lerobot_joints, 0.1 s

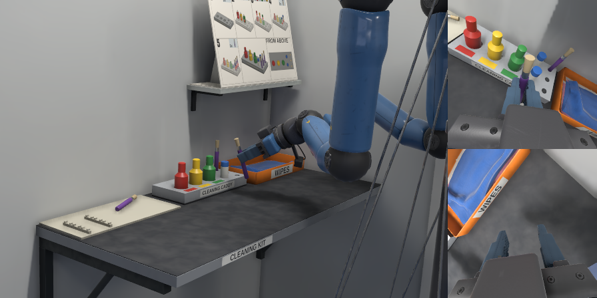R joints 13 -13 126 5 -89 23, 428 -274 97, 42 0 -91, -52 -82 -24, 50. L joints -43 -3 104 -49 -67 73, 513 22 115, 84 17 -52, 30 -94 18, 12. Torso joints 687. Base. Camera -567 1476 517, 61 -77 -21, -78 -63 5
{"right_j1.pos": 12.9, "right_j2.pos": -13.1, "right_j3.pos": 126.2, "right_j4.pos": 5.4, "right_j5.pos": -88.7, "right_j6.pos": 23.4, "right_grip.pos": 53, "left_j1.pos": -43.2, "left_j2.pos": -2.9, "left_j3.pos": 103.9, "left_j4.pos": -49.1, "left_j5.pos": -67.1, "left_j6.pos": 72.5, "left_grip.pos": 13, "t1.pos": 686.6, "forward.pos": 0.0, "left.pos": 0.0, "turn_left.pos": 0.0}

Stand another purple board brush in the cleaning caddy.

{"right_j1.pos": 12.9, "right_j2.pos": -13.1, "right_j3.pos": 126.2, "right_j4.pos": 5.4, "right_j5.pos": -88.7, "right_j6.pos": 23.4, "right_grip.pos": 53, "left_j1.pos": -46.0, "left_j2.pos": -1.7, "left_j3.pos": 99.5, "left_j4.pos": -55.4, "left_j5.pos": -63.1, "left_j6.pos": 73.3, "left_grip.pos": 0, "t1.pos": 686.6, "forward.pos": 0.2, "left.pos": -0.1, "turn_left.pos": 0.0}
